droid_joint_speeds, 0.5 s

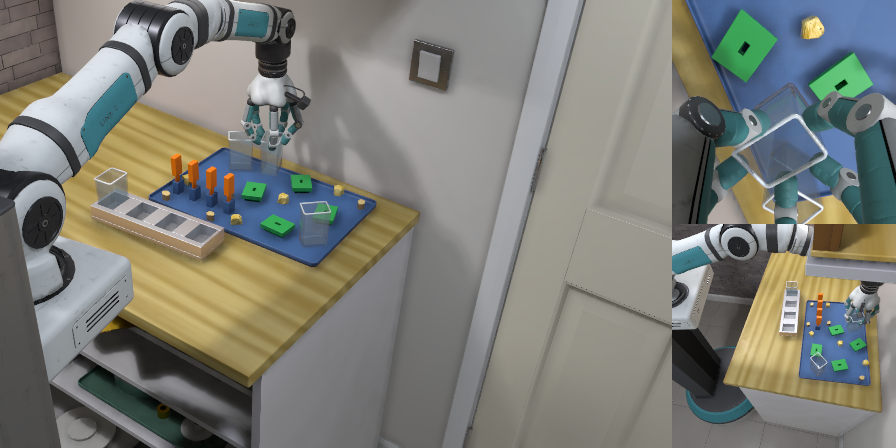R joints 2 64 45 0 71 -105, 792 -31 121, 0 -1 -100, -21 98 -1, 40, tips 0 -30 146, 33 -11 146, 15 23 146, -14 23 146, -34 -11 146. Torso joints 739. Base. Camera -540 -639 894, 79 26 -56, 36 -93 8

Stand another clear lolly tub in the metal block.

[-0.08, -0.61, 0.81, 0.11, -0.11, 0.21, 0.84, 0.000, 0.000, 0.000, 0.000, 0.000, 0.000, 0.000, 0.000, 0.000, -0.002, 0.000, 0.000, 0.000, 0.000, 0.000, 0.000, 0.000, 0.000, 0.000]
